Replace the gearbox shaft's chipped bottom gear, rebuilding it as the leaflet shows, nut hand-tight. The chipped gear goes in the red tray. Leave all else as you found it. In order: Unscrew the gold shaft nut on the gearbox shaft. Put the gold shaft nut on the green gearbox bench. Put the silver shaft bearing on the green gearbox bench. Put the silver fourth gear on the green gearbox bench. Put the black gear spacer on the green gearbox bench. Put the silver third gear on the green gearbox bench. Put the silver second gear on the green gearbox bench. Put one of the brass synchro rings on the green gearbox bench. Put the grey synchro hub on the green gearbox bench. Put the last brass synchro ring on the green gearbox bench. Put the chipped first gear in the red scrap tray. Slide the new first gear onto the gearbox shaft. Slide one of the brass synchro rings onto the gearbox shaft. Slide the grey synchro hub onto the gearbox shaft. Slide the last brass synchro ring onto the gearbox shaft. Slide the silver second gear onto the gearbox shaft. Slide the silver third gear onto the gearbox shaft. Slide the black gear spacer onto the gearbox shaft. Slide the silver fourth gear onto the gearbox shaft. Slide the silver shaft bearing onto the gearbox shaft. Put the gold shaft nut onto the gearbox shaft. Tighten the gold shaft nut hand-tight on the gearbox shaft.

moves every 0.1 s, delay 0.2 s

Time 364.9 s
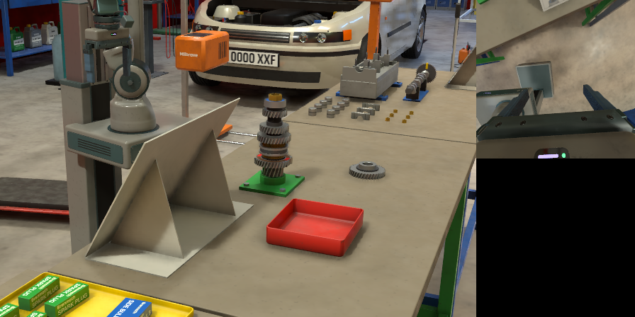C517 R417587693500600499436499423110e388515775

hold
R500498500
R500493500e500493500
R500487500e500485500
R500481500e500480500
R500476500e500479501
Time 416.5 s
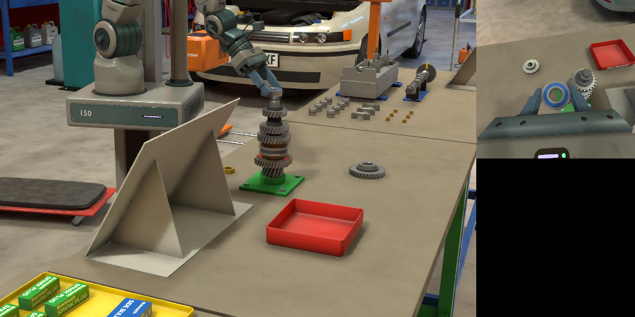C517 R526600701563571469456500410054e447483733

R498545525500495500500e536527475
R497545525500495500500e538532476
R497546524500495500500e540537479
R498547522500495500500e541542482
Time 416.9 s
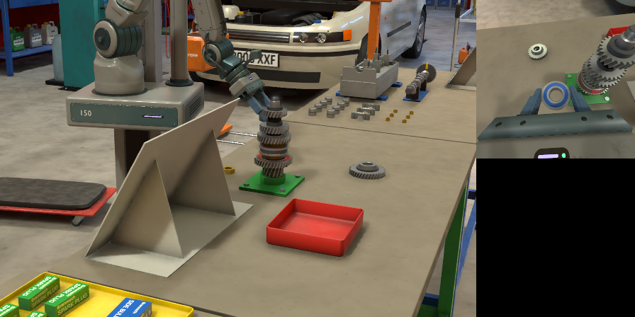C517 R526620712565571474462500407054e462494723

R498548516500496500500e539546483
R498547510
R499539504
R499529502
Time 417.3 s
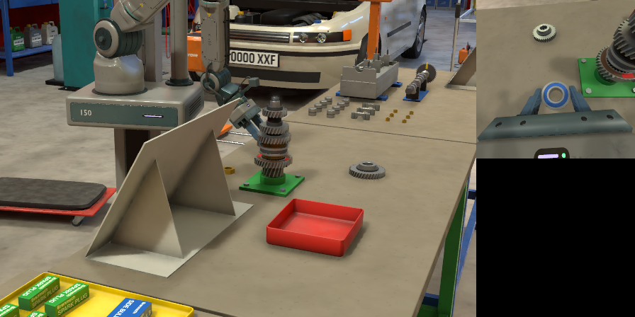C517 R525641720567571477468500405054e479514715

R499519501
R499512500
R500506499
hold
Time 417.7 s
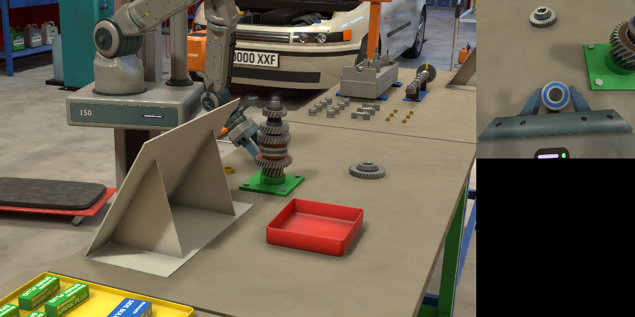C517 R525651720567571478468500405054e485524712

hold
R499501500
R499502500
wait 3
R499502500500500500520
hold
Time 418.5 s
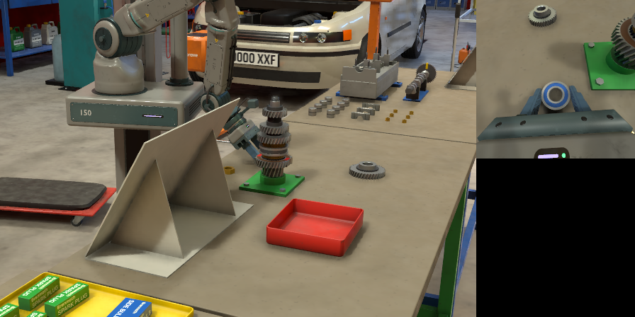C517 R525651720567571477468500405054e485525712

hold
hold
R499497501
R495491502
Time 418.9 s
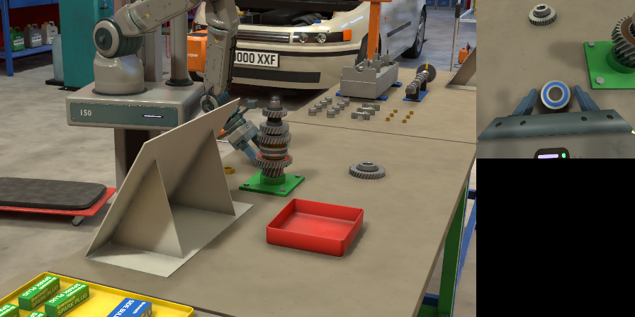C517 R525652720567571477468500405074e485525712

R490481502500499500500
R485470501
R484462496500499500500
R486458487
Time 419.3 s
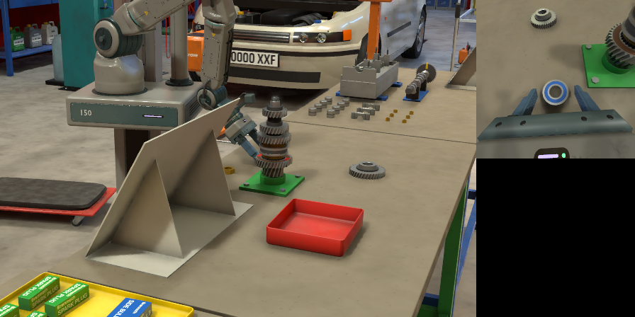C517 R521644721567571478468500405074e481517713

R490457479500500500503
R493458473500502500500
R496459471500503500500
R496459470501505500500
